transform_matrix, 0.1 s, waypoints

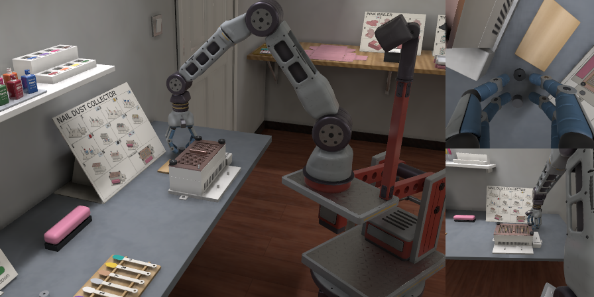R 641 -431 821, 0 0 -100, 91 -41 0, 32, tips 19 -24 147, 18 24 147, -18 24 146, -18 -24 146. Base. Camera 1489 954 1530, -55 -73 -40, -80 60 0
matrix: 0.412 0.911 0.005 0.641 0.911 -0.412 0.004 -0.431 0.006 0.003 -1.000 0.821; gripper: 0.032; thumb: 0.019 -0.024 0.147; index: 0.018 0.024 0.147; middle: -0.018 0.024 0.146; ring: -0.018 -0.024 0.146
base: 0.000 0.000 0.000

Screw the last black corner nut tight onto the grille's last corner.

matrix: 0.316 0.949 -0.008 0.643 0.949 -0.316 0.002 -0.433 0.000 -0.008 -1.000 0.809; gripper: 0.033; middle: -0.018 0.023 0.146; ring: -0.018 -0.024 0.147
base: -0.001 0.000 0.000
